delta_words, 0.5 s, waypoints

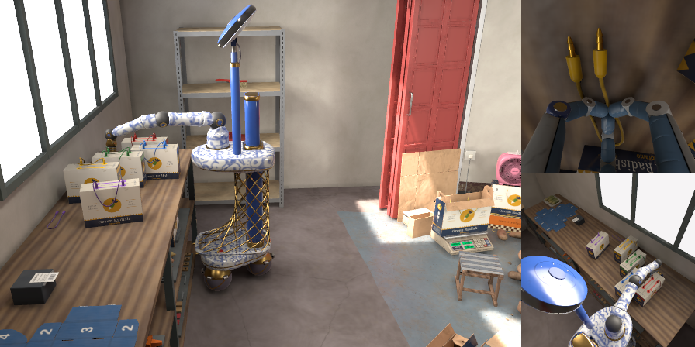R -922 1038 2662, -5 98 -18, 94 -2 -35, 2, tips 0 -9 133, 8 5 133, -8 5 133. Base. Camera 1039, 0 36 93, 100 1 0

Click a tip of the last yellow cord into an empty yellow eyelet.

R right 0 close 2t500504500i497498500m503498500
